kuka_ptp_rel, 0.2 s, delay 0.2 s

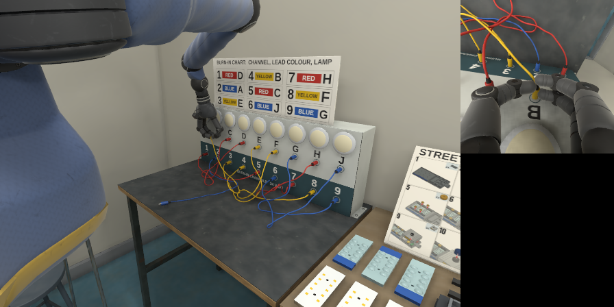R joints 99 5 -120 62 -67 7 80, 1004 -12 164, 21 -10 -97, 36 93 -2, 0, tips 0 -13 160, 15 5 158, -15 12 162. Torso joints 778. Base. Camera -148 -495 511, 89 31 -33, 32 -95 -1

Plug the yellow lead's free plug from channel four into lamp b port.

PTP_REL {A1 0.19, A2 -0.25, A3 -0.84, A4 -0.46, A5 0.59, A6 0.73, A7 -0.04}
